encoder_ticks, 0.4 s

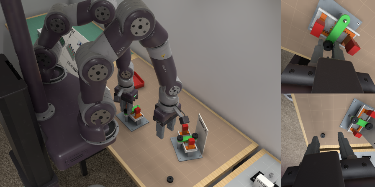R joints 19 2 32 127 1 19 -117, 291 -267 188, 0 1 -100, 99 12 0, 47. L joints -36 29 34 109 2 9 54, 305 7 81, -1 0 -100, 34 -94 -1, 25. Torso joints 822. Base. Camera -242 -798 1001, 47 60 -65, 79 -61 1
2263,2074,2407,3495,2058,2267,721,47,1634,2374,2432,3293,2067,2147,2666,25,822,0,0,2048

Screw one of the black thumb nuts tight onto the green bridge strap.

2264,2074,2407,3495,2059,2268,720,47,1632,2373,2436,3286,2044,2153,2154,0,823,0,0,2048
